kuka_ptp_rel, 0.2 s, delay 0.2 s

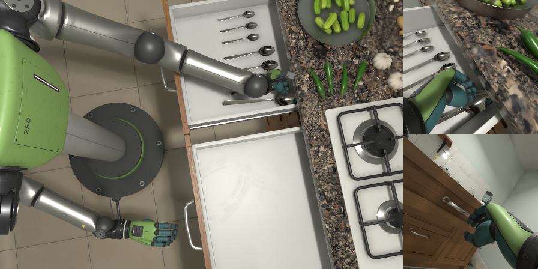R joints -30 -9 24 106 -60 26 61, 394 -312 16, 77 -4 -64, 63 -4 77, 19, tips 15 30 124, 21 64 125, 4 64 125, -12 65 122, -28 67 109. L joints 49 1 -28 42 -6 -65 130, 769 167 39, 58 -33 -75, -5 -93 37, 0, tips 16 -42 124, 24 -54 125, 9 -52 125, -10 -40 63, -21 -39 57. Camera 492 -144 1196, -1 13 -99, 100 4 0

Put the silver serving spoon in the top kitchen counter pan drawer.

R: GRIP(19.8)
L: PTP_REL {A1 -1.62, A2 0.96, A3 0.32, A4 5.10, A5 0.13, A6 -3.19, A7 -0.59}
L: SET_thumb({thumb_x 0.3, thumb_y 0.6, thumb_z 0.5})
L: SET_index({index_x 0.0, index_y -1.0, index_z 0.5})
L: SET_middle({middle_x 0.6, middle_y 0.5, middle_z -0.1})
L: SET_ring({ring_x 0.1, ring_y 0.0, ring_z -1.8})
L: SET_little({little_x -0.5, little_y 0.5, little_z -1.1})
